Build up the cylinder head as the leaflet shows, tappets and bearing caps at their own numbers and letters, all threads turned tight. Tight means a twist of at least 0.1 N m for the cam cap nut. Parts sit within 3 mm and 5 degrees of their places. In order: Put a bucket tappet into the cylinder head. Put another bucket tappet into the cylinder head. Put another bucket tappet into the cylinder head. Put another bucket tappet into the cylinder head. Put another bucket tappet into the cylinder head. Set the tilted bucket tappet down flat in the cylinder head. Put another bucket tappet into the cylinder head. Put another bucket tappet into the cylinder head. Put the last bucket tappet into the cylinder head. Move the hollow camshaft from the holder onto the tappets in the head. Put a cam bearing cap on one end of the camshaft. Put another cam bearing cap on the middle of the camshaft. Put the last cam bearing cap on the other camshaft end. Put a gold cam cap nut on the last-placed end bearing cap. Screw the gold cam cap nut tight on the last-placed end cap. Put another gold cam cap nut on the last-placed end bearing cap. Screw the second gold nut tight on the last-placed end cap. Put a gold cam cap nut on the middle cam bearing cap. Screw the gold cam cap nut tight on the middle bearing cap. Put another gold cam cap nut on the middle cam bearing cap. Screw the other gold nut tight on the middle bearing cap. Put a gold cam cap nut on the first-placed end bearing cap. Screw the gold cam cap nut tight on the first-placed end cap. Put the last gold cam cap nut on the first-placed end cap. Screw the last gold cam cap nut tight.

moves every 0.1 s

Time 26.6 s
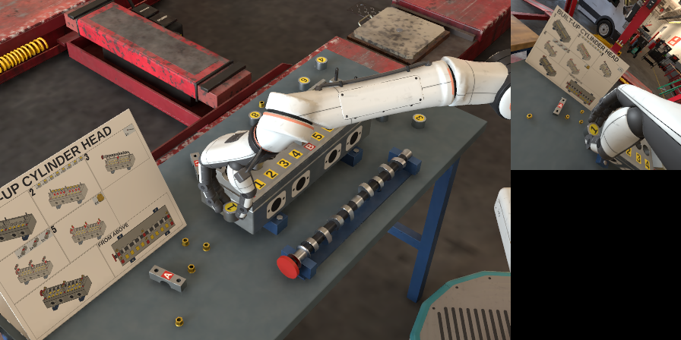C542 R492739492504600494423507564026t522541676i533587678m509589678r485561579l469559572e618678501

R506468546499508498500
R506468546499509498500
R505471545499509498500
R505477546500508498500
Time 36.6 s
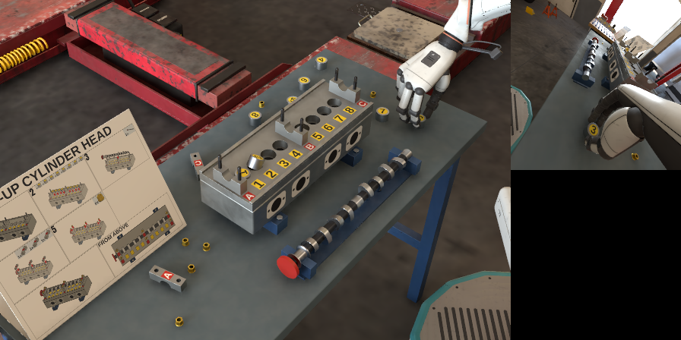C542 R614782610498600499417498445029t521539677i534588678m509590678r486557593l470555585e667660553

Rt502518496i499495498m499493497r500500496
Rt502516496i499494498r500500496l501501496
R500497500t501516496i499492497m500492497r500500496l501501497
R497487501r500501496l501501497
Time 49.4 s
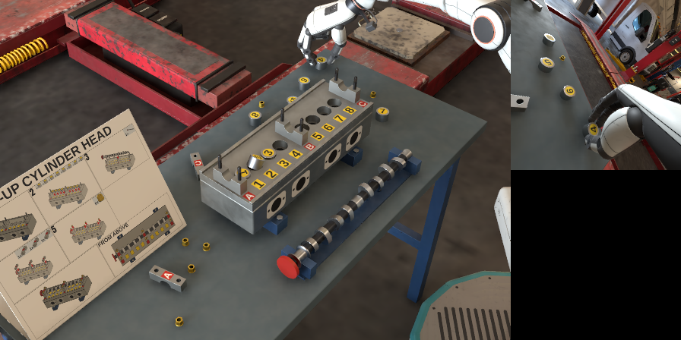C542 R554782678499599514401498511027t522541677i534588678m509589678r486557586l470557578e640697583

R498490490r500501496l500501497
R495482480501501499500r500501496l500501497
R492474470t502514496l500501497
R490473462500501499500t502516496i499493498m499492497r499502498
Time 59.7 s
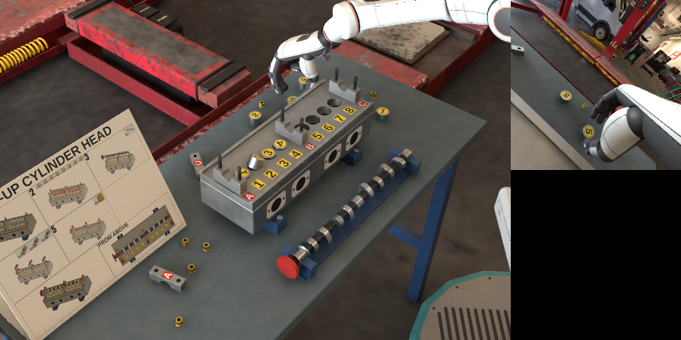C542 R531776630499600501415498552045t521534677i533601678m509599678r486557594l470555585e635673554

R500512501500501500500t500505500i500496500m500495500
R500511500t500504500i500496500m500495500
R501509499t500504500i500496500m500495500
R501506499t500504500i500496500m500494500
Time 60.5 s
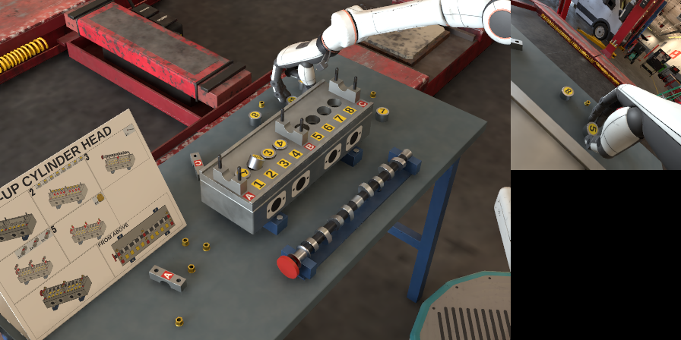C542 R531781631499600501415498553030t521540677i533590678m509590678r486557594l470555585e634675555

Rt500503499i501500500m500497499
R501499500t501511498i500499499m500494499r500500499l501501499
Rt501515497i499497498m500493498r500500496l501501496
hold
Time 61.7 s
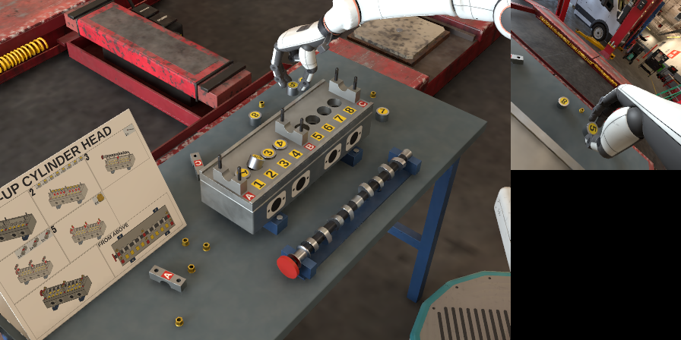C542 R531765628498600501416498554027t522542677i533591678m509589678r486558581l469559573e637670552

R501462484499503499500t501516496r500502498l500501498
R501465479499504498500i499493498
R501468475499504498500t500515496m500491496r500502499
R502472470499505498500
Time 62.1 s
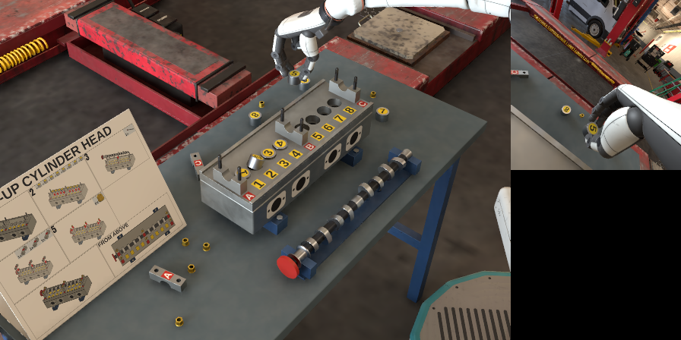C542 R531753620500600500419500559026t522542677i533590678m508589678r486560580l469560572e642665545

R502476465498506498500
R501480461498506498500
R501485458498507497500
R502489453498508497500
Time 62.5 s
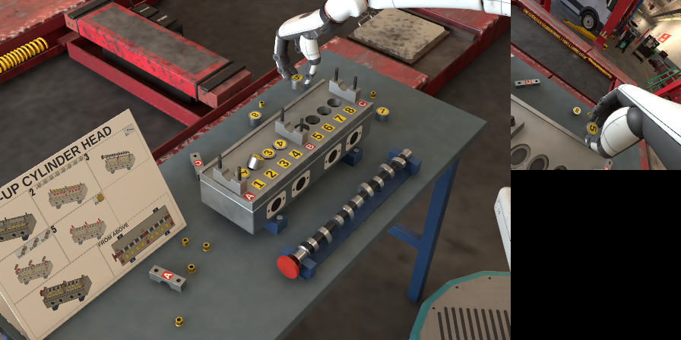C542 R531744602502600497427504568026t522542677i533590678m509589678r486561579l469560572e646660536

R502492450497508497500
R502495448497509497500
R502498448497509497500
R502501452497508497500
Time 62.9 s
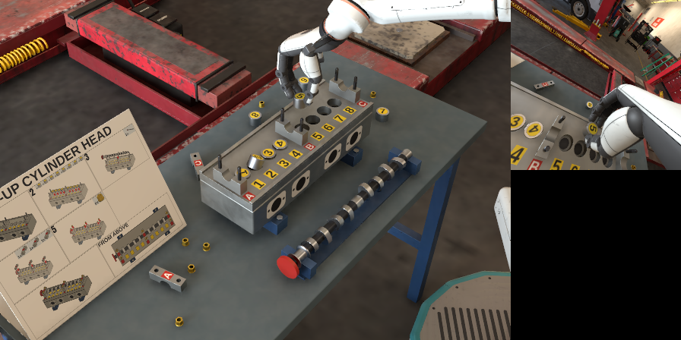C542 R532742580505600493437508577026t522542677i533590678m509589678r486561579l469560572e649657528

R502506460497506497500
R501511473498504498500
R501513483498503499500
R501509493
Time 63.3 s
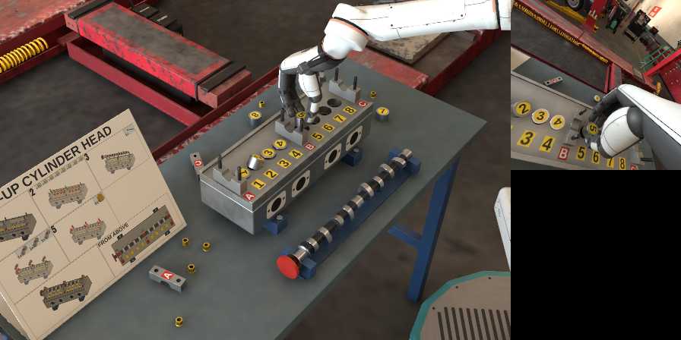C542 R532747569506599490442511581026t522542677i533590678m509589678r486561579l469560572e649657525

hold
R501500500
hold
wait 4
R502499500
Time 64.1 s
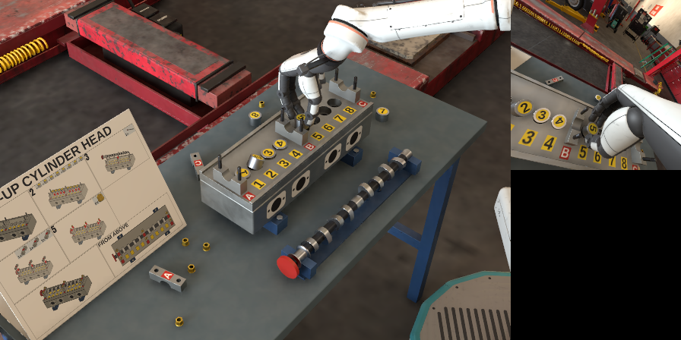C542 R532747569506599490442512580026t522542677i533590678m509589678r486561579l469560572e649657525

R502499501
hold
R501499500
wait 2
R501501500500500499500
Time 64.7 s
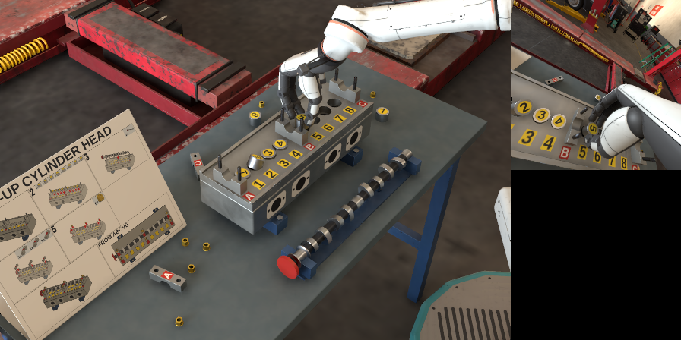C542 R532747569506599490442512580026t522542677i533590678m509589678r486561579l469560572e649657525

R501502500
R501503500
R501502500
R500502501t499515496i499494499m500490496
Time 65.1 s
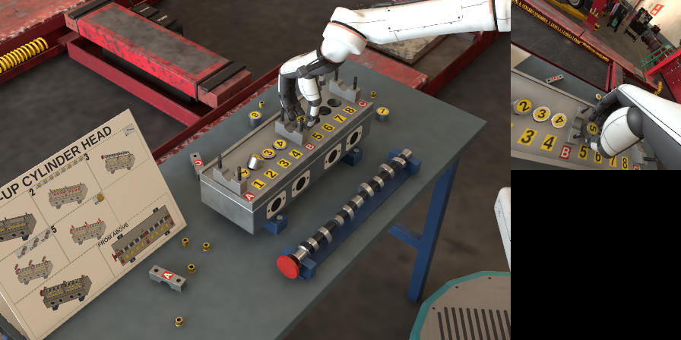C542 R532749569507599490442513580026t522542677i533590678m509589678r486561579l469560572e648658525

R500502502501500500500
R501502501503500502500
R503501498505500504500
R504502496507500505500
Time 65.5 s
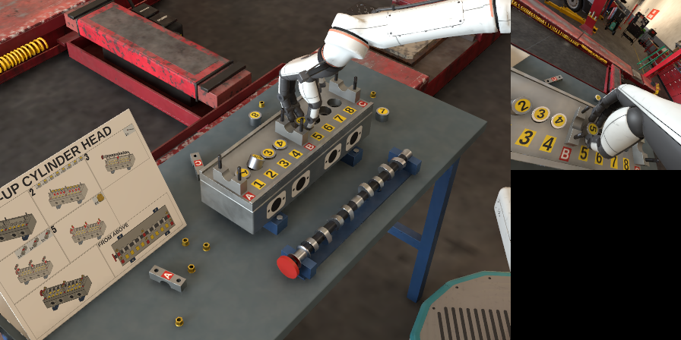C542 R532750570506600493441509581026t521542677i533590678m509589678r486561579l469560572e649657524

R504503496508500506500
R503502497506500504500
hold
R501499500
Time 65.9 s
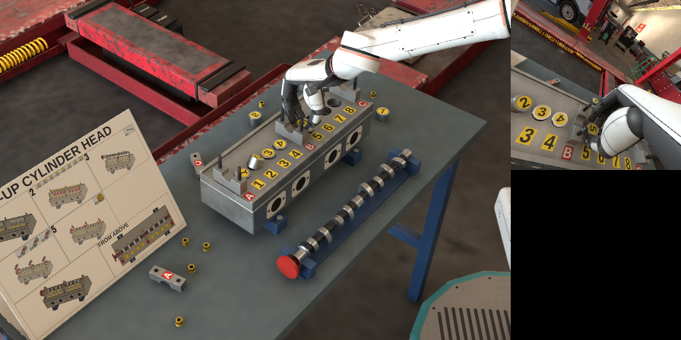C542 R533751569499600502441498581026t521542677i533590678m509589678r486561579l469560572e653656522

hold
Rt500512497i500496499m500492497
R501498500t500505499i500498500m500497499
Rt500499500i500501500m500501500
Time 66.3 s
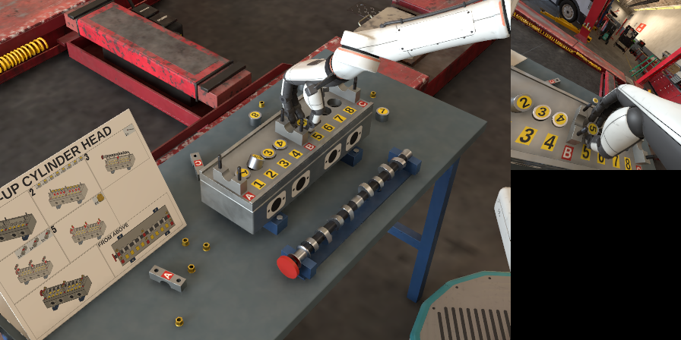C542 R533751569499600502441498581028t521541677i534590678m509589678r486561579l469560572e653656522

R501497500501500500500t500499500m500501500
R501497500t500499500i500502500m500502500
R501493500t500498500i500502500m500502500
R501489500t500495500i500505500m500506500r500499502l500499502
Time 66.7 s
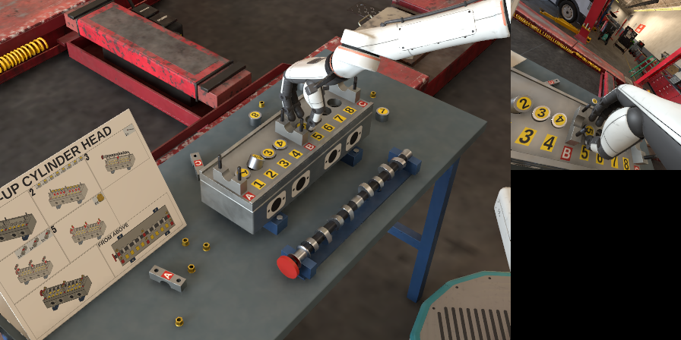C542 R533749569500600503441498581033t521539677i534593678m509592678r486561579l469560572e653656522

R501491500i500505500m500506500r500496504
Rr500498508l501497507
Rr500499506l501498504
Rr500500504l501498507
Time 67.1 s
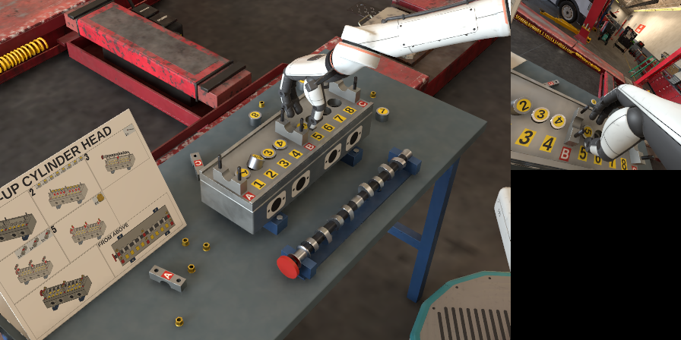C542 R533748569500600503441498581041t521535677i534597678m509597678r486558587l469556578e653655522

Rr500500502
Rt500496501i499507502m499496497l500500502
Rt500482502i497522503m498479482r500500501l500500502
Rt500469502i493537501m499467458r500499502
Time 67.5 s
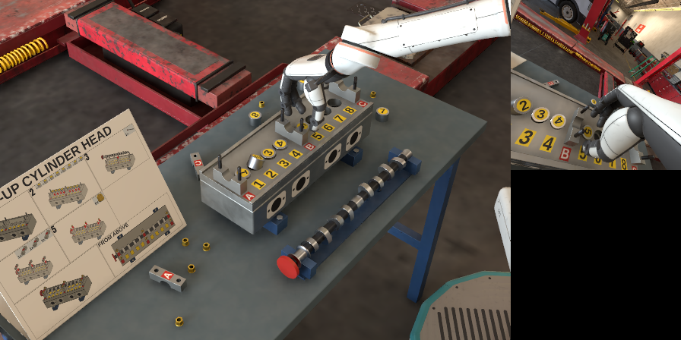C542 R533748569500600503441498581054t521523679i531615681m507580664r486558589l469556583e653655522

Rt500458498i493539497m501472445r500500503l501500502
Rt501470496i492526494m502489457r500500503l501500502
Rt500482496m501499474r500500503
Ri497504499
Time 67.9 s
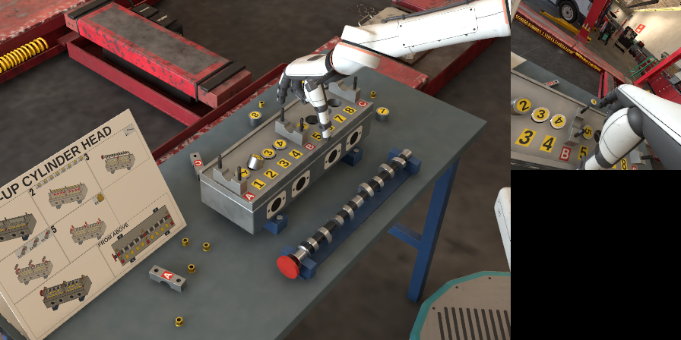C542 R533748569500600503441498581098t521486675i522648676m509562609r486557593l470555585e653655522

Rm500500495
Rm500500498
hold
hold
R501490500t500510502i499489502
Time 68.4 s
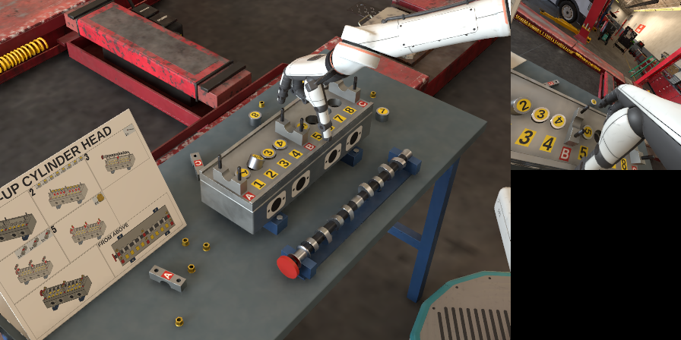C542 R533748569500600503441498581100t521484675i522649676m509562606r486557594l470555585e653655522

R501482500t500516502i499484502
R500477499t501516501i500485501
R500478499499500500500t500511500i500489500
R499477498t500510500i500489500
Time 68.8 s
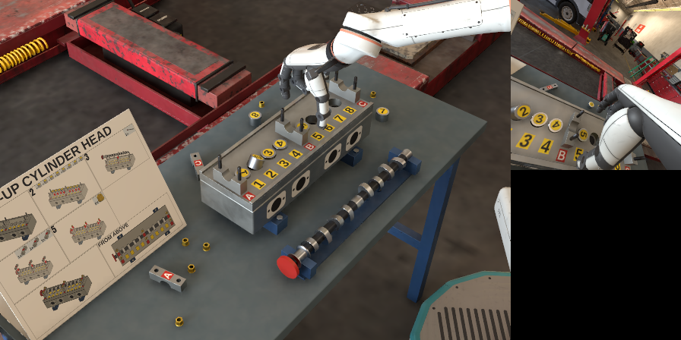C542 R532740568499600502441498581072t522503677i521629678m509562606r486557594l470555585e655655522

R498478498499499501500t500512500i500489500
R496482494t500511500i500489500
R494485492499499502500t500510500i500489500
R492488490498499502500t500509500i500489500
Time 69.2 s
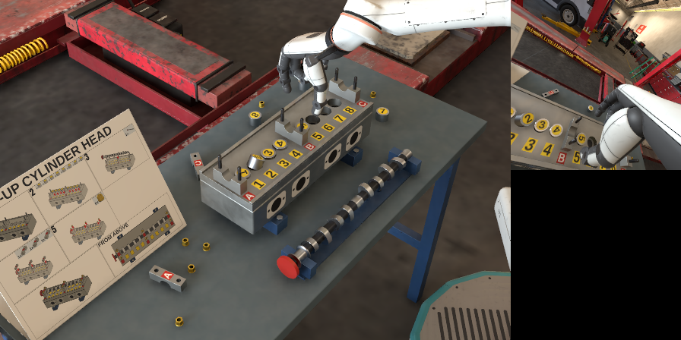C542 R530732566498600501440498580050t521516677i521614678m509562606r486557594l470555585e656655521

R491491489497499502500t500509500i500489500
R490495488497498503500t500509500i500494500
R489497486498498503500t500500499
R487501484497498503500t500505499i500492499m500500498r500500498l500500498
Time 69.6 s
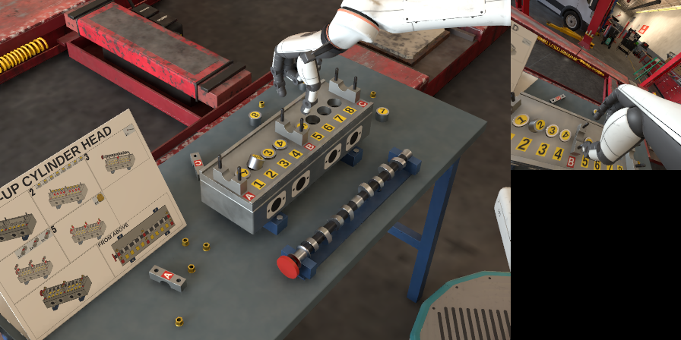C542 R525729561494600497439499579036t521526677i521605678m509562606r486557594l470555585e654655521

R484504481496498504500t500503500i500498500m500501500r499500500l500500499
R483506480496497505500t500504500i500496499m500501500
R483507479495497505500i500502500m500500501r500500501l500500501
R482508477495497505500t500501500
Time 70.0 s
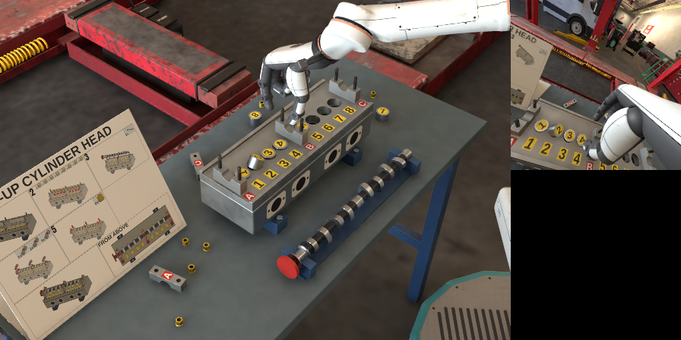C542 R517732552489599491436500576031t521529676i522601678m509562605r486557593l469556584e651656521

R480508477495497505500
R483510480496497505500l501500500
R487512484496498504500
R490513487497499503500
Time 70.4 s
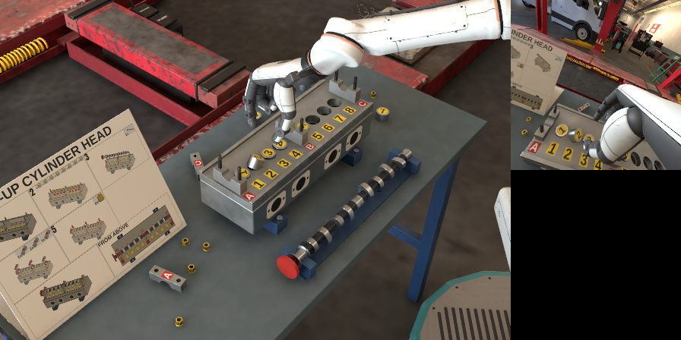C542 R509736542484597485433500574031t521530676i522602678m509562605r486557594l470556585e647658520

R492513490497499503500
R495513493
R497512496
R499508498499499501500
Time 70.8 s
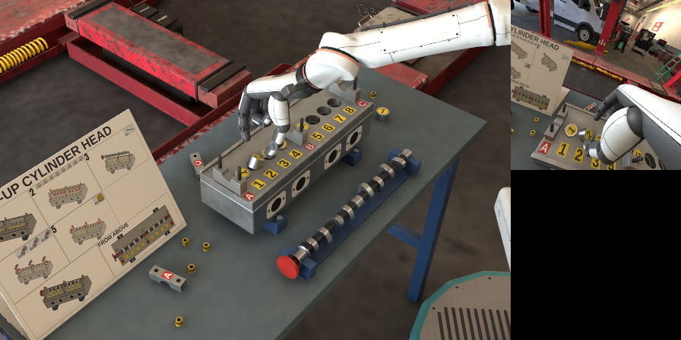C542 R506742539481597482432500573031t521530676i522602678m509562605r486557594l470556585e644659520

hold
R501499501
hold
hold
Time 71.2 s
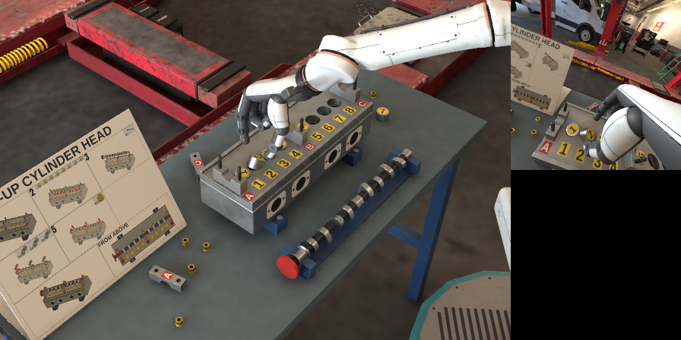C542 R505743539481596481431501573031t521530676i522602678m509562605r486557594l470556585e644659520

hold
R502506500501499500500t500502500i500498500
R502512500501498500500t500504500i500496500
R501515500500497500500t500504500i500496500
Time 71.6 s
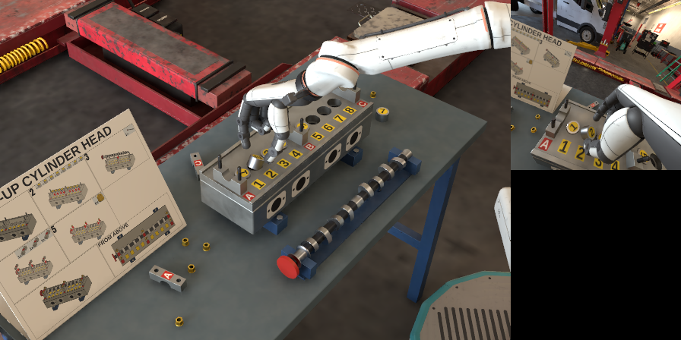C542 R506747539482597482430500571027t522533676i522600678m509562605r486557594l470556585e644659520

R501512501500497500500t500504500i500496500
R501510501t500503500i500496500
R501507500t500503500i500496500
R501503500t499503500i499495500
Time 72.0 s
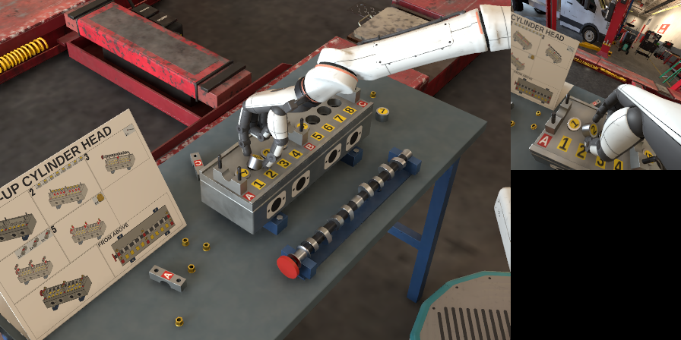C542 R506751539482597481428500570021t522537676i522595678m509562605r486557594l470556585e642660520

Rt499503500i499495500
Rt500504500i500495500
Rt500504500i500499500
Rt500499500i500498499
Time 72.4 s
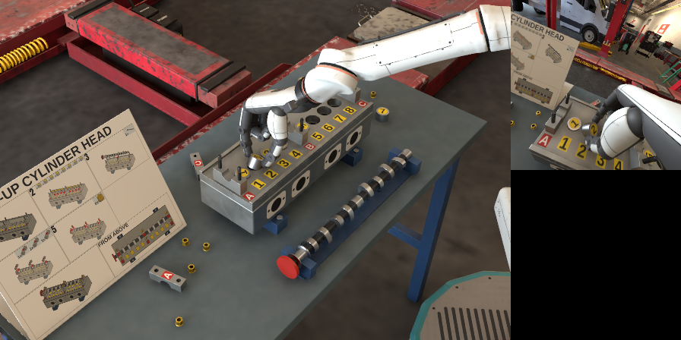C542 R506751539482597481428500570017t521539677i522593678m509562605r486557594l470556585e642660520

Rt501506499i501491498m500500499r500500499l500500499
Rt501514497i502483496m500499495r500500496l500500496
Rt502520495i503480494l501501496
Rm500500495r500500496l501501496
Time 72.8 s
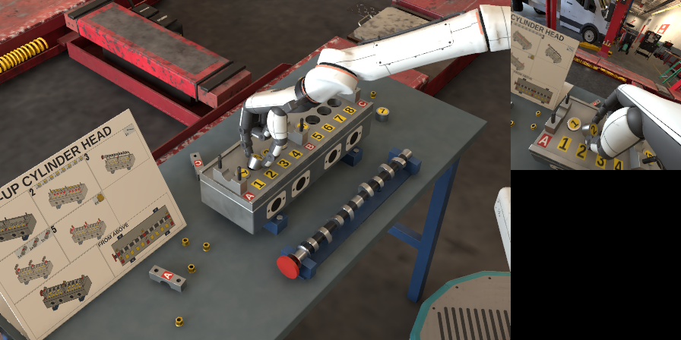C542 R506751539482597481428500570014t521540676i522590678m509561601r486557590l470556581e642660520

Rt502521494i503480494m500500495r500500496l501501496
Rm500500496r500500496
R502497501m500500496r500501496l500501497
R502494502t502520495m500500496r500501496l500501497
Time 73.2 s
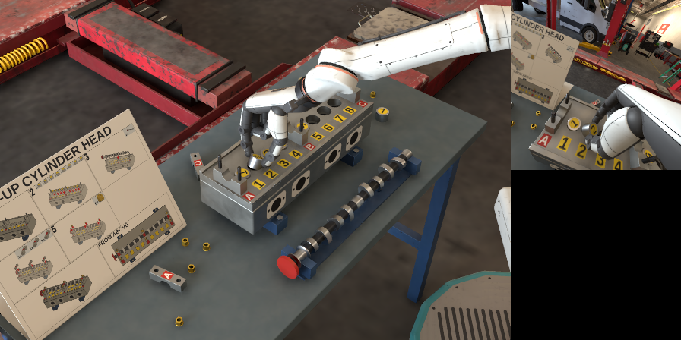C542 R506751539482597481428500570014t521541676i522590678m509562595r486557584l470558576e642660520

R503490502501500499500m500500496r500501496l500501497
R502488502502500497500m500501496r499501497l500501497
R500489500505499492500
R497493498508499488500m500502498r499502498l500501498
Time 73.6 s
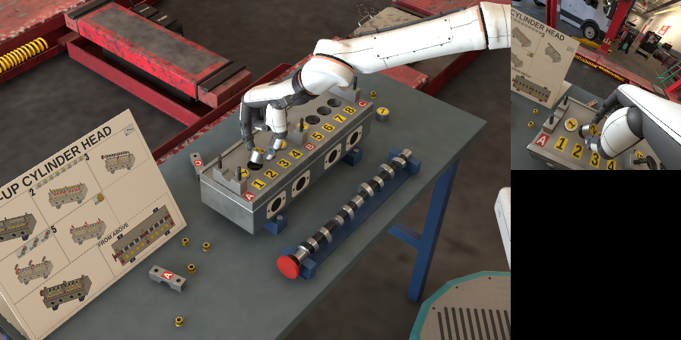C542 R506747540490599486428502569015t521541676i522590678m509563590r486558581l469559573e641660520

R495496496509499486500
R494498495509498485500
R494499495509498484500r500502499
R493500495510499484500
